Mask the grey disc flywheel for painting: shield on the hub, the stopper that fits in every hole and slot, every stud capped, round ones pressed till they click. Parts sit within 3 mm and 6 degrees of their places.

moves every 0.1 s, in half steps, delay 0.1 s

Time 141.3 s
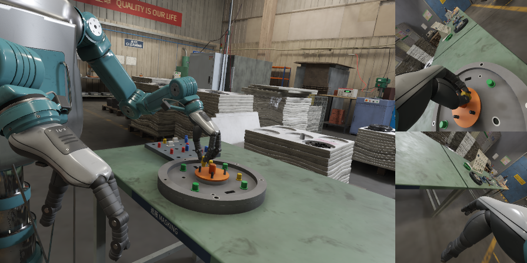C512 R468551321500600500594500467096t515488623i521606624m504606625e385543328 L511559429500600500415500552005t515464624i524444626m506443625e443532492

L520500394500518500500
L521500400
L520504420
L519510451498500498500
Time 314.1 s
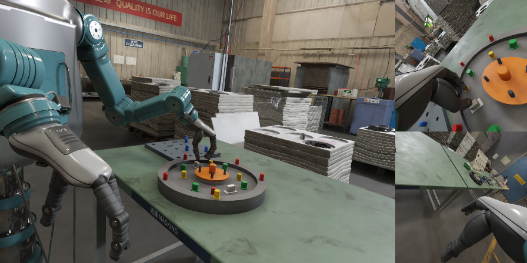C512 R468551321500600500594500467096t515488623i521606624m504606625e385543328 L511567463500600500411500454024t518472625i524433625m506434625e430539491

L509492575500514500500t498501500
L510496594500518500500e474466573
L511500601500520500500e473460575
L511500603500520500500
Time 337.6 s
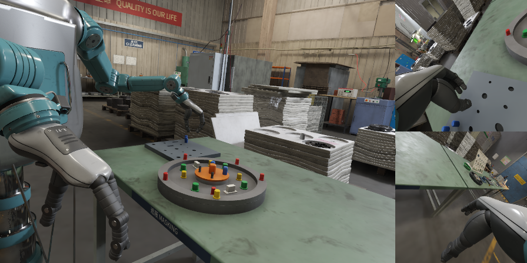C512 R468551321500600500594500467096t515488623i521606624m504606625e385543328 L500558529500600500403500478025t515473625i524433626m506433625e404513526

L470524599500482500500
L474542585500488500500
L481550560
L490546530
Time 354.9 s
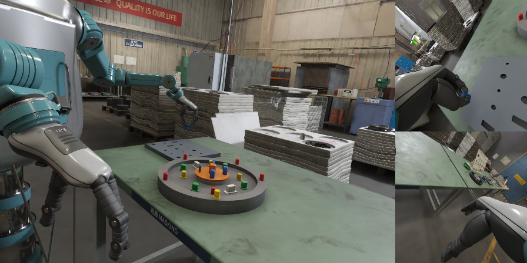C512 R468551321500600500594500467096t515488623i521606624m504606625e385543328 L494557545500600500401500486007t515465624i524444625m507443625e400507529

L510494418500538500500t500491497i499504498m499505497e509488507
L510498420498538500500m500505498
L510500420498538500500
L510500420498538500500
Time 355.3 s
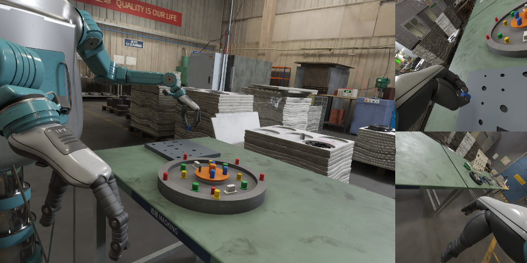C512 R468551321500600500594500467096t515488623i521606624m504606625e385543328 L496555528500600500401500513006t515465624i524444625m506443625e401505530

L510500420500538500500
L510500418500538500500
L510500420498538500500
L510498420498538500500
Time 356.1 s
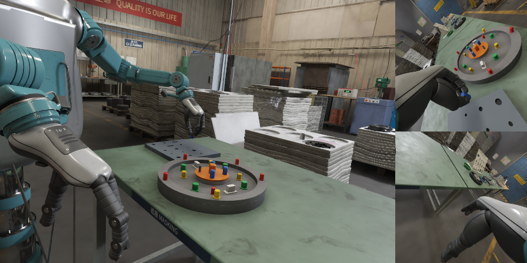C512 R468551321500600500594500467096t515488623i521606624m504606625e385543328 L500555494500600501422499563007t515465624i524444624m506443625e415501532

L510498418498538498500t502488496e568464496
L511500422498538498500t502487496i498506498m499508497
L510500430500534500500
L508500434500532500500m499508496e547522475
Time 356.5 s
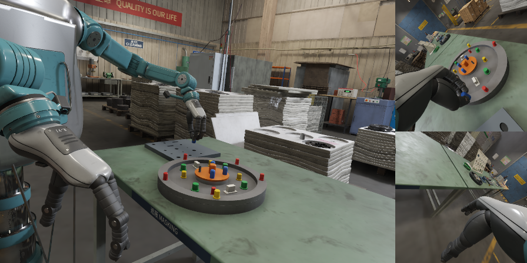C512 R468551321500600500594500467096t515488623i521606624m504606625e385543328 L503555477500600500442500582006t515465624i524444625m507443625e429493531

L509500428498534500500i499507497e539564462
L508502418498538500500t501489497i499505498m500506497
L512498417500538500500t501491498i499504499m500504498
L512498415500534500500t501491497
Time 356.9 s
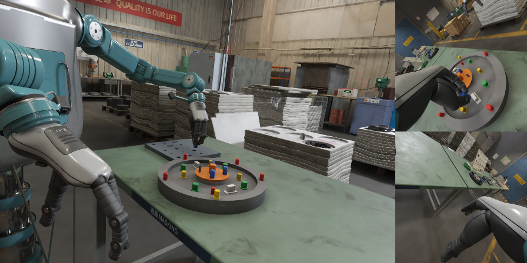C512 R468551322500600500594500467096t515488623i521606624m504606625e385543328 L504556463500600500464500593006t515465624i524445625m506444625e439502524

L511498413498522500500
L512502417
L513508437500502500500
L510512462
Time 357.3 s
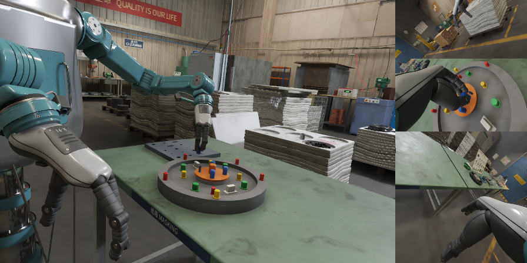C512 R468551321500600500594500467096t515488623i521606624m504606625e385543328 L507556445499600500481500598007t515465624i523444625m506443625e448512512

L506508485
hold
L500500500
hold
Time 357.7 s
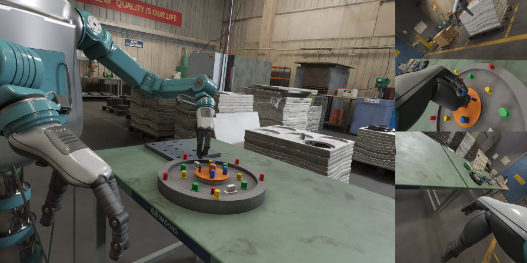C512 R468551322500600500594500467096t515488623i521606624m504606625e385543328 L508557440500600500481500598007t515465624i523444625m506443625e451514508

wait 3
L498512500
L498524500
L500528498
L503522495
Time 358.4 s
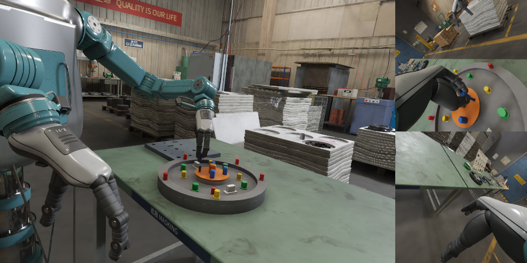C512 R468551321500600500594500467096t515488623i521606624m504606625e385543328 L508559440500600500481500598007t515465624i523444625m506443625e450515508

L505516493
L505512493
L504510497
L500506500
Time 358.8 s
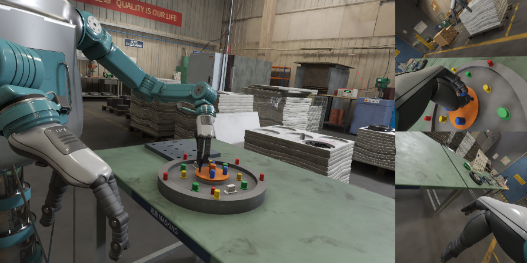C512 R468551321500600500594500467096t515488623i521606624m504606625e385543328 L509563439500600500481500598007t515465624i523444625m506443625e450516506

L500504500
hold
L500500500
hold
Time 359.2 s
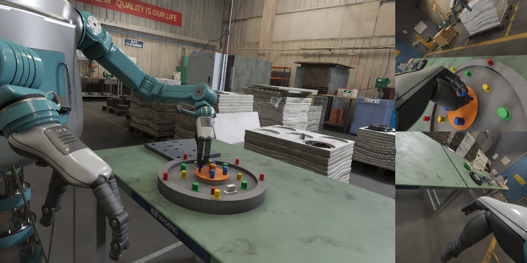C512 R468551321500600500594500467096t515488623i521606624m504606625e385543328 L509564439500600500481500598007t515465624i523444625m506443625e450517505

hold
L500510500t500496499i500503499m500503499
L500520500t500501500i500501500m500501500
L498518500i500499500m500499500
L500510502t500501500i499498500m500498500
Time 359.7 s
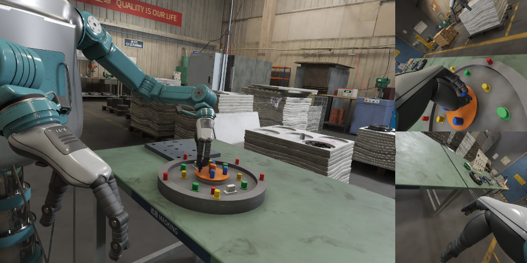C512 R468551321500600500594500467096t515488623i521606624m504606625e385543328 L509566439500600500481500598008t515466624i524444625m506443625e450517505

Lt500501500i500497500m500497500
L500500500t500502500i500497500m500497500
L500494500t500507500i500491500m500491500
L500488500t500506500i500492500m500493500
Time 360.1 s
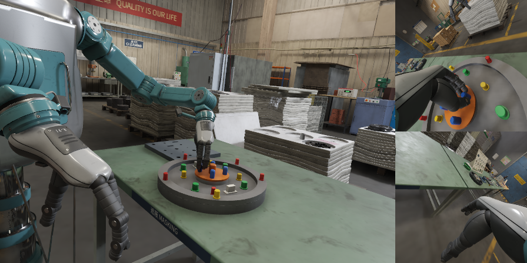C512 R468551321500600500594500467096t515488623i521606624m504606625e385543328 L509567439500600500481500598013t515468624i523441626m506440625e450518505

L501480496t500503500
L502476490
L505482479
L508494473
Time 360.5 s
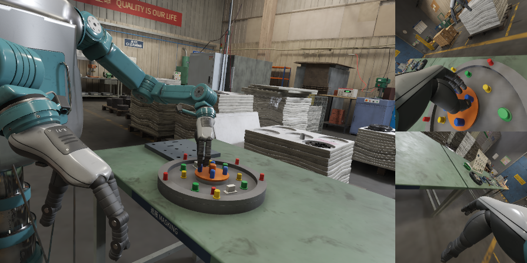C512 R468551321500600500594500467096t515488623i521606624m504606625e385543328 L509564438500600500481500598025t515473624i523433626m506433625e451517505

L505510479
L501524492
L500530500
L498538500500500500500
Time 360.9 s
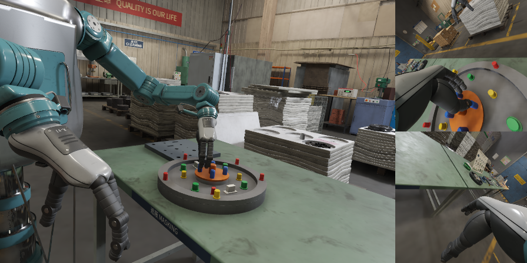C512 R468551321500600500594500467096t515488623i521606624m504606625e385543328 L510564434500600500480500598025t515473624i523433626m506433625e452518502

L498536500
Lt499500501
hold
L496536501t498500501
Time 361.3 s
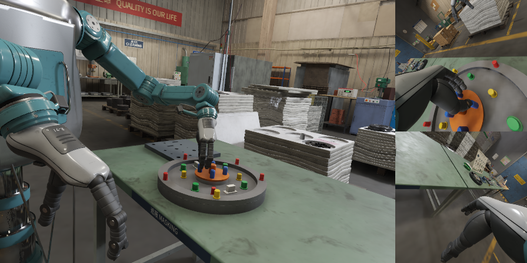C512 R468551321500600500594500467096t515488623i521606624m504606625e385543328 L510564434501600501480499598025t516473624i523433626m506433625e453518501

hold
L496528503t497507501i500493500m500493500
L496512503t497514501i500488500m500488500
L500490502t497517501m500488500
L505466507t498518501m500493500
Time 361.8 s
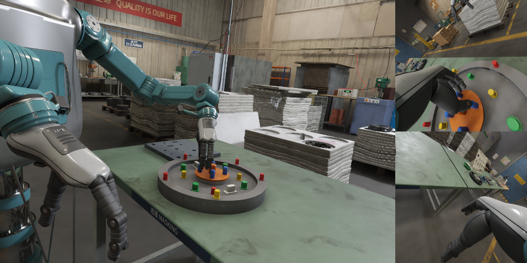C512 R468551321500600500594500467096t515488623i521606624m504606625e385543328 L510564434500600501480499598032t515475624i523427626m506428625e453518501

L518438513t500508500
L536424525t501499500i500499500
L554424534t502496500
L567430543t501496500
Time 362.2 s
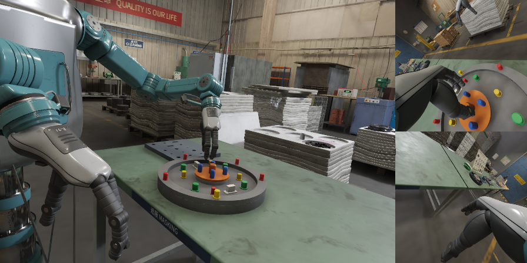C512 R468551321500600500594500467096t515488623i521606624m504606625e386543328 L514554437500600500480500598054t514490625i523421626m506421625e455514503

L572438546
L574442546
L564450539
L549462531
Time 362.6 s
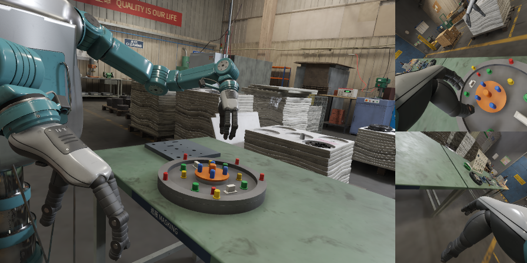C512 R468551322500600500594500467096t515488623i521606624m504606625e385543328 L528540446500600500481500598051t515486625i523421626m506421625e464506499

L529478520
L514490510
hold
L500500500
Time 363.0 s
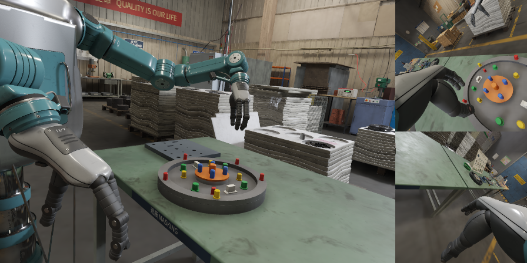C512 R468551321500600500594500467096t515488623i521606624m504606625e385543328 L535535451500600500481500598051t515486625i523421626m506421625e468502495

hold
hold
hold
hold
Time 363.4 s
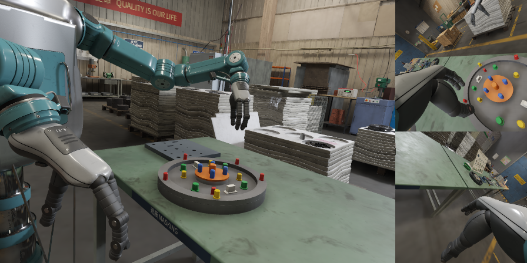C512 R468551321500600500594500467096t515488623i521606624m504606625e385543328 L535535451500600500480500598051t515486625i523421626m506421625e468502495

hold
hold
hold
hold
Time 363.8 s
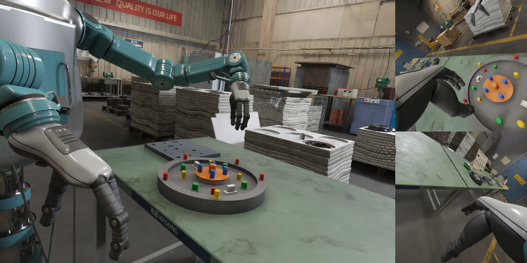C512 R468551321500600500594500467096t515488623i521606624m504606625e385543328 L535535451500600500480500598051t515486625i523421626m506421625e468502495

hold
hold
hold
hold
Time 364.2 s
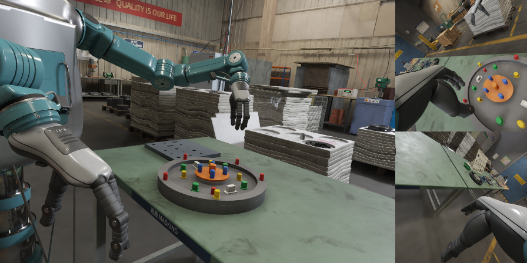C512 R468551321500600500594500467096t515488623i521606624m504606625e385543328 L535535451500600500480500598051t515486625i523421626m506421625e468502495

done
